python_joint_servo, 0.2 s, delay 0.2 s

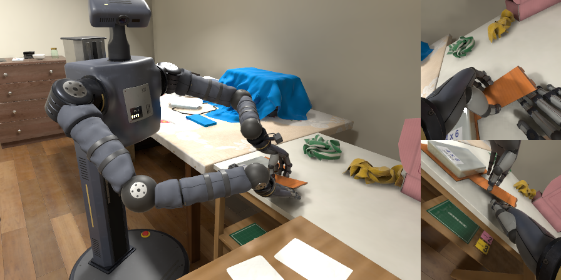R joints 52 8 -54 67 68 -60 -36, 592 69 733, 3 11 -99, 28 95 11, 28, tips 55 103 75, 26 141 100, 4 153 102, -17 145 97, -40 123 85. L joints 67 39 -82 104 35 -101 129, 572 216 784, 20 -10 -97, -45 -90 0, 54, tips 15 -13 124, 21 -80 125, 4 -83 125, -13 -76 122, -27 -78 110. Torso joints 589. Base. Camera 795 -741 1310, -44 82 -38, 88 48 2
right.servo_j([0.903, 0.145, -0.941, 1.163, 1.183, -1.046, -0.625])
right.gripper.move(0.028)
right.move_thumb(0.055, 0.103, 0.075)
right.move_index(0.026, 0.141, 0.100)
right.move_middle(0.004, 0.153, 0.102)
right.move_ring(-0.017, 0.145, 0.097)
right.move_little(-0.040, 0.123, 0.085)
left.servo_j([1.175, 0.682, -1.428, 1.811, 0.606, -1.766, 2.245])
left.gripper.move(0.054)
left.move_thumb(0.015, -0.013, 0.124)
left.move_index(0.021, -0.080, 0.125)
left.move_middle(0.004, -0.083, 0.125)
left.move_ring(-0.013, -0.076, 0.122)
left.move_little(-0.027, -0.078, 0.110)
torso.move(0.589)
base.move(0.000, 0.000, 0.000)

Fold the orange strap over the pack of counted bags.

right.servo_j([0.907, 0.134, -0.942, 1.151, 1.181, -1.041, -0.628])
right.move_index(0.027, 0.143, 0.097)
right.move_little(-0.040, 0.123, 0.086)
left.servo_j([1.175, 0.683, -1.427, 1.811, 0.608, -1.765, 2.243])
left.gripper.move(0.039)
left.move_thumb(0.016, -0.029, 0.122)
left.move_index(0.021, -0.071, 0.124)
left.move_middle(0.004, -0.077, 0.124)
